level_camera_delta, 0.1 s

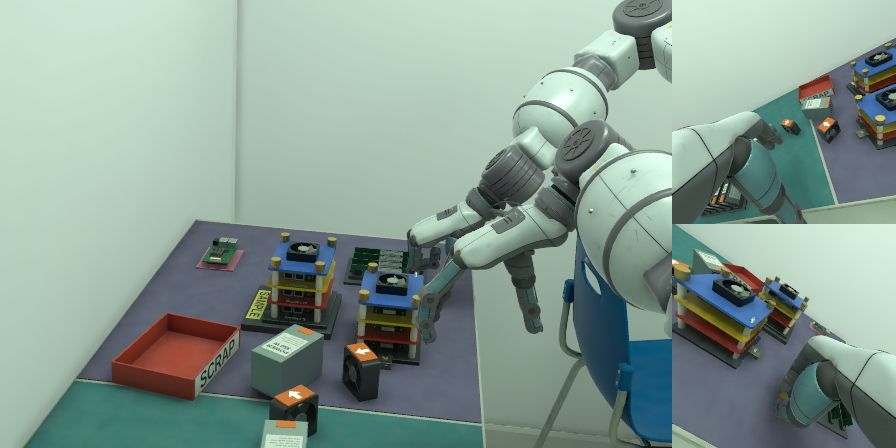R 203 668 1426, -4 100 0, -99 -4 12, 2, tips 22 42 153, 24 73 155, 9 56 78. L 215 516 1007, 0 100 0, 99 0 15, 119, tips 22 14 152, 30 -130 154, 6 -130 154. Camera 695, 2 36 93, 100 -5 0

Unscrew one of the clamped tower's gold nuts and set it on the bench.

R500508499500500500498t501506498i501493498m500500500 L500500500
